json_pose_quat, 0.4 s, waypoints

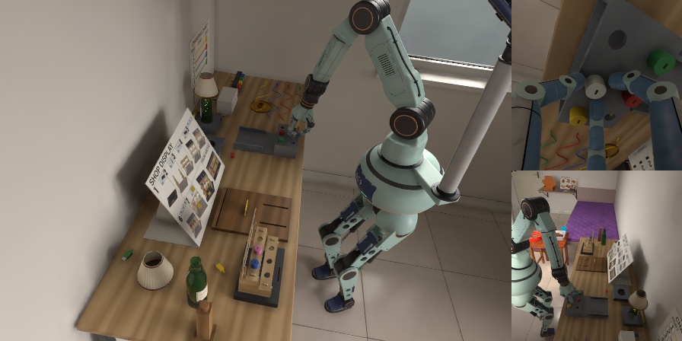R 262 -327 81, 17 -7 -98, 88 -43 19, 31, tips 0 -23 147, 20 12 146, -20 12 147. Base. Camera 793 870 971, -22 -72 -66, -97 22 9
{"arm": {"position": [0.262, -0.327, 0.081], "rotation": [0.078, 0.843, 0.530, 0.053], "gripper": 0.031, "thumb": [0.000, -0.023, 0.147], "index": [0.020, 0.012, 0.146], "middle": [-0.020, 0.012, 0.147]}, "base": [0.000, 0.000, 0.000]}

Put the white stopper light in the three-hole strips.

{"arm": {"position": [0.262, -0.327, 0.082], "gripper": 0.018, "thumb": [0.000, -0.016, 0.147], "index": [0.015, 0.009, 0.146], "middle": [-0.014, 0.008, 0.147]}, "base": [0.000, 0.000, 0.001]}
